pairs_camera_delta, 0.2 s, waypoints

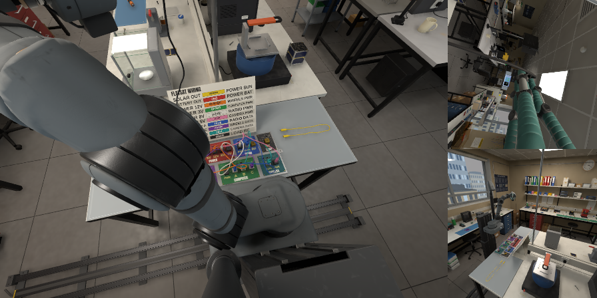R -47 -292 242, 73 -57 38, -57 -81 -13, 15. Base. Camera 1708, 0 -46 -89

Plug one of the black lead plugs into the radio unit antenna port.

position x=+0 y=+1 z=-1 rotation rx=+0.0 ry=-0.1 rz=+0.0 grip=-5 | base forward=+0 left=-7 turn_left=+0.0
